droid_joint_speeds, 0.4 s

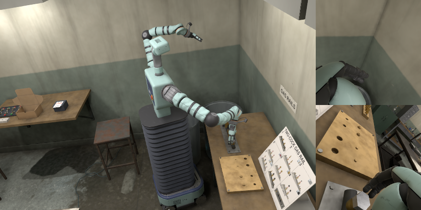R joints 42 63 -61 91 118 -138 -136, 366 -418 55, 0 -1 -100, -71 -71 1, 36, tips 13 15 105, 18 63 105, 3 63 105. L joints 9 145 25 111 -82 65 -59, 426 237 598, 65 -54 -53, -41 -84 36, 81, tips 13 10 103, 18 -89 104, 3 -89 105. Torso joints 376. Base. Camera -292 -1665 1287, 12 84 -53, 96 -24 -16

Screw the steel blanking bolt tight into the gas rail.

[-0.04, 0.00, 0.04, 0.05, -0.11, 0.00, -0.14, 0.55, 0.000, 0.000, 0.000, 0.000, 0.000, 0.000, 0.000, 0.000, 0.000, -0.01, 0.00, 0.00, 0.00, 0.00, 0.00, 0.00, 0.00, 0.000, 0.000, 0.000, 0.000, 0.000, 0.000, 0.000, 0.000, 0.000, 0.000, 0.000, 0.000, 0.000]
